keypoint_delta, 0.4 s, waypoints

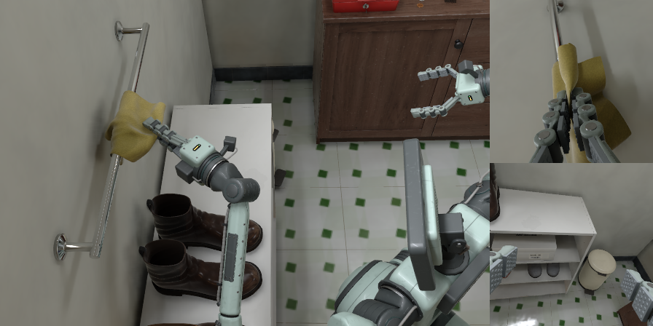R 371 991 920, -83 48 29, 31 -3 95, 116. L -244 798 685, -75 0 66, 0 100 0, 3. Camera 1562, -6 81 59, 100 7 0

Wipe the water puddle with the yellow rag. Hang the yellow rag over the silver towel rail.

L500500500500505500500496500
